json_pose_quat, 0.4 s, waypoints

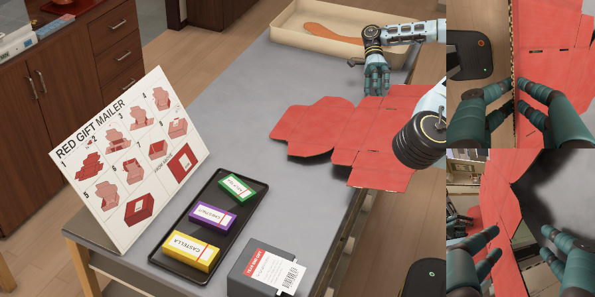R 492 -212 902, -38 82 -42, 18 -38 -91, 56, tips 19 -36 131, 19 36 131, -19 37 131, -19 -36 131. L 303 58 995, 24 0 -97, 97 0 24, 0, tips 19 0 129, 19 -12 129, -19 -12 129, -19 0 128. Base. Camera 311 1177 1764, 37 -67 -64, -88 -47 -1
{"right": {"position": [0.492, -0.212, 0.902], "rotation": [0.527, -0.822, -0.183, 0.113], "gripper": 0.056, "thumb": [0.019, -0.036, 0.131], "index": [0.019, 0.036, 0.131], "middle": [-0.019, 0.037, 0.131], "ring": [-0.019, -0.036, 0.131]}, "left": {"position": [0.303, 0.058, 0.995], "rotation": [0.086, 0.701, 0.702, 0.086], "gripper": 0.000, "thumb": [0.019, 0.000, 0.129], "index": [0.019, -0.012, 0.129], "middle": [-0.019, -0.012, 0.129], "ring": [-0.019, 0.000, 0.128]}, "base": [0.000, 0.000, 0.000]}

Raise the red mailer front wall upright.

{"right": {"position": [0.492, -0.211, 0.902], "rotation": [0.526, -0.823, -0.182, 0.114], "middle": [-0.019, 0.036, 0.132]}, "left": {"position": [0.305, 0.059, 0.995], "thumb": [0.019, -0.026, 0.110], "index": [0.019, 0.028, 0.099], "middle": [-0.019, 0.028, 0.099], "ring": [-0.019, -0.035, 0.095]}, "base": [-0.001, 0.000, 0.000]}
